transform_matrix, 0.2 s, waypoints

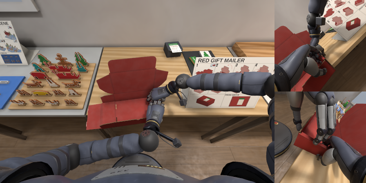R 459 -110 823, 0 3 -100, -5 100 3, 17, tips 15 35 122, 21 66 124, 4 68 123, -13 70 120, -28 73 109. L 376 -111 877, 40 -14 -90, -86 29 -43, 53, tips 15 -13 124, 21 -81 125, 4 -80 125, -12 -81 121, -27 -83 109. Base. Head 0 56. Camera 121 0 1448, 57 0 -82, 0 -100 0
right matrix: -0.999 -0.047 0.000 0.459 -0.047 0.998 0.034 -0.110 -0.001 0.034 -0.999 0.823; gripper: 0.017; thumb: 0.015 0.035 0.122; index: 0.021 0.066 0.124; middle: 0.004 0.068 0.123; ring: -0.013 0.070 0.120; little: -0.028 0.073 0.109
left matrix: -0.318 -0.858 0.404 0.376 -0.948 0.286 -0.138 -0.111 0.002 -0.427 -0.904 0.877; gripper: 0.053; thumb: 0.015 -0.013 0.124; index: 0.021 -0.081 0.125; middle: 0.004 -0.080 0.125; ring: -0.012 -0.081 0.121; little: -0.027 -0.083 0.109
base: 0.000 0.000 0.000
head: 0.000 0.969

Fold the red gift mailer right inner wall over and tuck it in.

right matrix: -0.999 -0.045 -0.001 0.459 -0.045 0.998 0.034 -0.113 0.000 0.034 -0.999 0.822; gripper: 0.000; thumb: 0.020 0.070 0.104; index: 0.020 0.043 0.116; middle: 0.005 0.056 0.120; ring: -0.013 0.065 0.120; little: -0.028 0.065 0.109
left matrix: -0.312 -0.862 0.401 0.376 -0.950 0.282 -0.133 -0.112 0.002 -0.422 -0.906 0.876; gripper: 0.052; thumb: 0.015 -0.014 0.125; index: 0.021 -0.079 0.125; middle: 0.004 -0.081 0.125
base: 0.000 0.000 0.001
